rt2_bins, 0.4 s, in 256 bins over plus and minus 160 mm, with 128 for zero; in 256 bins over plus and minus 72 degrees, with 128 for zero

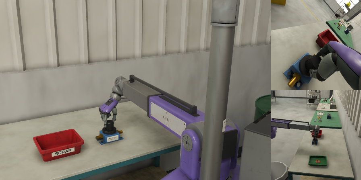R 738 -172 91, 1 -1 -100, 4 100 -1, 19, tips 12 18 122, 14 72 123, 7 33 70, -8 28 64, -17 31 56. Camera -368 817 759, 65 -70 -31, -73 -68 1

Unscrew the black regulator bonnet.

0 128 129 128 128 128 163 243 129 132 126 129 126 126 128 128 128 128 128 128 128 128 128
